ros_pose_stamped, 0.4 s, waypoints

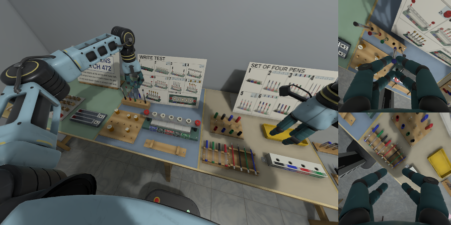R 391 -278 258, 0 0 -100, 76 -65 0, 30, tips 19 -23 131, 19 23 131, -19 24 131, -19 -23 131. L 574 325 196, 1 0 -100, 56 -83 1, 4, tips 19 9 131, 19 -11 131, -19 -4 130, -19 7 130. Base. Head 15 50. Camera 128 20 567, 62 17 -77, 26 -97 0
right_pose: {position: {x: 0.3910, y: -0.2779, z: 0.2582}, orientation: {x: 0.908, y: 0.419, z: 0.000, w: 0.000}}
right_gripper: {position: 0.0298}
right_thumb: {thumb_x: 0.0185, thumb_y: -0.0228, thumb_z: 0.1312}
right_index: {index_x: 0.0186, index_y: 0.0232, index_z: 0.1312}
right_middle: {middle_x: -0.0186, middle_y: 0.0235, middle_z: 0.1310}
right_ring: {ring_x: -0.0186, ring_y: -0.0235, ring_z: 0.1311}
left_pose: {position: {x: 0.5738, y: 0.3251, z: 0.1964}, orientation: {x: 0.956, y: 0.293, z: 0.002, w: 0.002}}
left_gripper: {position: 0.0044}
left_thumb: {thumb_x: 0.0187, thumb_y: 0.0093, thumb_z: 0.1306}
left_index: {index_x: 0.0186, index_y: -0.0113, index_z: 0.1311}
left_middle: {middle_x: -0.0186, middle_y: -0.0042, middle_z: 0.1305}
left_ring: {ring_x: -0.0186, ring_y: 0.0072, ring_z: 0.1304}
base: {forward: 0.0000, left: 0.0000, turn_left: 0.000}
head: {pan: 0.263, tilt: 0.871}

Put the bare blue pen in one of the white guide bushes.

right_pose: {position: {x: 0.3908, y: -0.2780, z: 0.2583}, orientation: {x: 0.908, y: 0.419, z: 0.000, w: 0.001}}
right_gripper: {position: 0.0302}
right_thumb: {thumb_x: 0.0186, thumb_y: -0.0234, thumb_z: 0.1318}
right_index: {index_x: 0.0186, index_y: 0.0238, index_z: 0.1311}
right_middle: {middle_x: -0.0186, middle_y: 0.0232, middle_z: 0.1309}
right_ring: {ring_x: -0.0186, ring_y: -0.0232, ring_z: 0.1310}
left_pose: {position: {x: 0.5359, y: 0.2636, z: 0.2393}, orientation: {x: 0.860, y: 0.510, z: -0.001, w: 0.001}}
left_gripper: {position: 0.0000}
left_thumb: {thumb_x: 0.0187, thumb_y: 0.0023, thumb_z: 0.1277}
left_index: {index_x: 0.0186, index_y: 0.0020, index_z: 0.1254}
left_middle: {middle_x: -0.0186, middle_y: 0.0075, middle_z: 0.1244}
left_ring: {ring_x: -0.0186, ring_y: -0.0040, ring_z: 0.1252}
head: {pan: 0.263, tilt: 0.870}
